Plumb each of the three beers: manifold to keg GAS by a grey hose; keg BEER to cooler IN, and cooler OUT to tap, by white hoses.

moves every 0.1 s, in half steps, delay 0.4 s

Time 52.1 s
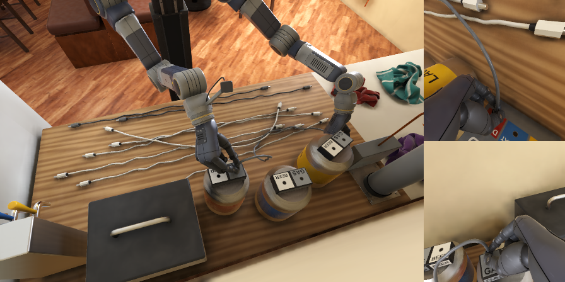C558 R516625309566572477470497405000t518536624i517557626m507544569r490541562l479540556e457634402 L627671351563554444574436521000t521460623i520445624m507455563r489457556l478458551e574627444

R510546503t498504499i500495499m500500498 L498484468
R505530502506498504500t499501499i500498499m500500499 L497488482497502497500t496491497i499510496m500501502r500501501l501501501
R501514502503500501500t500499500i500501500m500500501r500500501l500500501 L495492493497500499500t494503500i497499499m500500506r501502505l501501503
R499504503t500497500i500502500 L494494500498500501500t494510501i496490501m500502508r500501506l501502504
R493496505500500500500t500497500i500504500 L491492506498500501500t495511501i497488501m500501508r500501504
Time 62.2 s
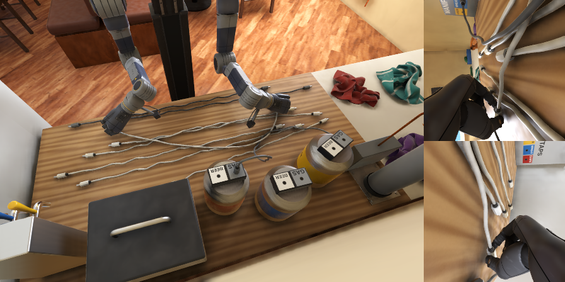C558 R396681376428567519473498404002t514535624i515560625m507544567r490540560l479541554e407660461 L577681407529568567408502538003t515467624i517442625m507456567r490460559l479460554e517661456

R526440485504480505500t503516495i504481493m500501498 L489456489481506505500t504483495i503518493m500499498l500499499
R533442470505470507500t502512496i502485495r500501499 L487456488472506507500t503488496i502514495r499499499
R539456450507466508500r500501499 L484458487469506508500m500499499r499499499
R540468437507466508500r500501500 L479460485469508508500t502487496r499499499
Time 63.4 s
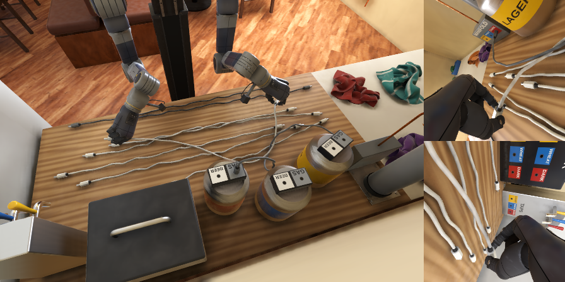C558 R413663352420559489519508402003t515534624i516560625m507545562r490543556l478542550e414662443 L567661395525593527411511544005t516468624i516442626m507455562r489458556l478458550e516661455

R529490459507466506500t510530487i505471486 L433448451471498507500
R528490461507466506500 L433448449471496507500
R527490464507464506500 L433450449473496508500t501483495i503517494r500499500
R524492467507464508500 L433450449473496508500t501480493i503520492
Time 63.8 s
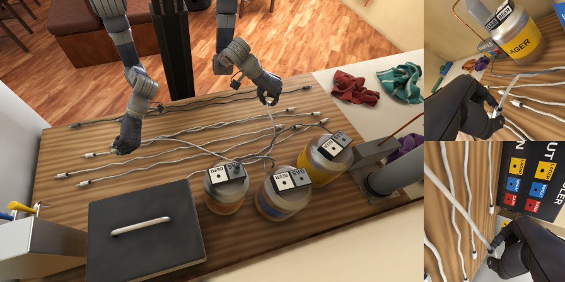C558 R421660338423555468547517413003t512534624i516559625m507545562r490543556l478542550e418662435 L552649383519598499410518540005t516468624i516442626m507455562r489458556l478458550e513659448

R522492468507464508500 L435450448475494508500t501478492i504523490
R519494471507464506500 L434452446477494507500t501476490i505527487
R517494472507464506500t503530486i506472486 L434452446477494507500t502473489i506529486
R516494474507466506500 L433454445478492509500t501472488i506530485e458464459
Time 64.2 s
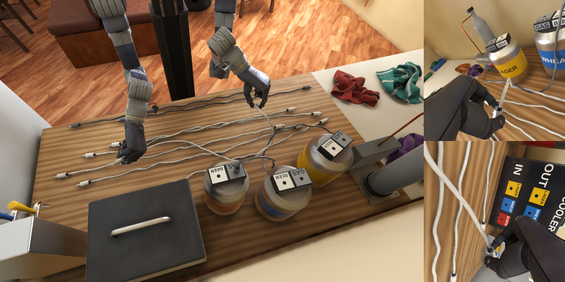C558 R428658328431554452567524430003t517534624i516559625m507545562r490543556l478542550e419661429 L537637371514597478408521534004t517467624i516441626m507455562r490457556l478458550e508654438

R515494477507466508500 L434454442478490509500e443460464
R513496478507464508500 L435456439480490508500e446456466
R511496479507464506500 L437458439480488508500e456452466
R508498482507464506500 L444462434480486510500
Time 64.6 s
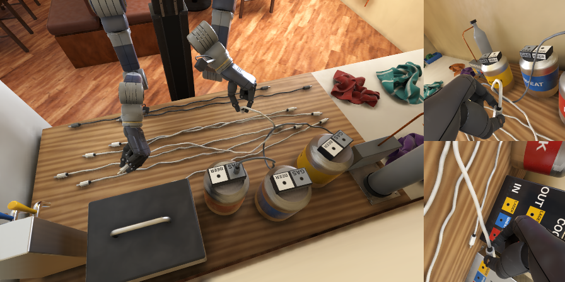C558 R432657321441553439581531449003t517534624i516559625m507545562r490543556l478542550e420660425 L524628359511593464406521526003t517467624i516441626m507455562r490457556l478458550e503649431

R506498483507464508500t501526490i505475489 L448468428479484513500
R504500483507466508500t500518494i503482493 L463480427479482513500
R505500485507466508500t499513496i502486496 L479494431480480514500
R503502486507468506500e500484468 L495504444482480515500
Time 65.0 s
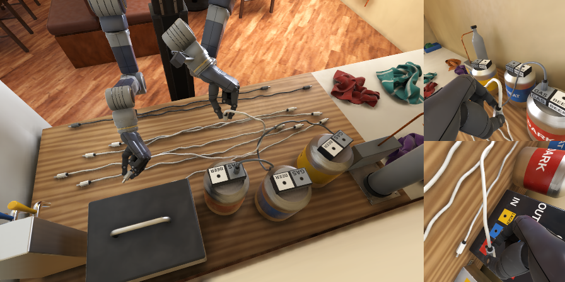C558 R436657315458554427590538477003t517534624i516559625m507545562r490543556l478542550e419658416 L508617343509586449402518513003t517466624i516441626m507455562r490457556l478458550e490636421

R501502487507470506500 L505510459484482513500
R502502488504474505500i502485494 L512516470489484511500
R499504486504480505500 L516518474492488507500
R500506485503488503500 L515516479495494504500
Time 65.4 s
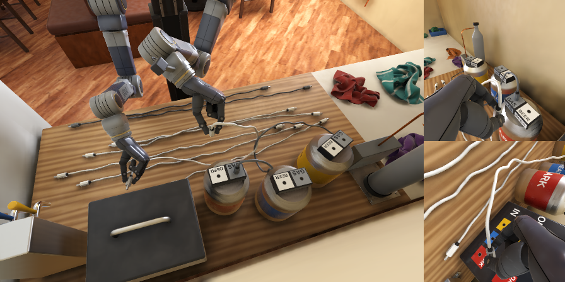C558 R437657311475557421590544504004t516534624i515560626m507545562r490543556l478542550e418655409 L501614326509578439400508496003t517466624i516441626m507455562r490457556l478458550e486626414

R500506485501494502500 L511514485
R500504489500498500500 L508506493
R501500497 Lt500472488i506531484
Lt499476490i505527487
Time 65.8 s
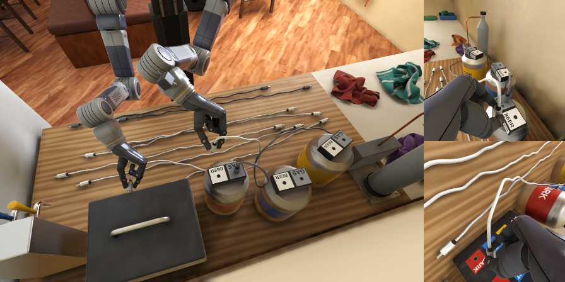C558 R438659307487559420586547520004t516533624i516560626m507545562r490543556l478542550e417652405 L503617319510575434401501485003t517466624i516441626m507455562r490457556l478458550e487623412

Lt498484495i504520492
Lt498489496i502516494
hold
Lt501488496
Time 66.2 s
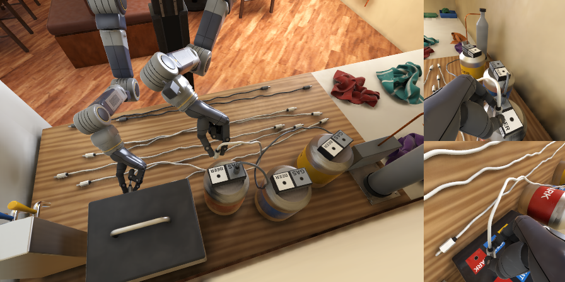C558 R438660304489559420586547523004t516533624i516560625m507545562r490543556l478542550e417651403 L505619316510574434401500485003t517466624i516441626m507455562r490457556l478458550e488623411

R503498503 L503498503i503515494
hold
hold
hold
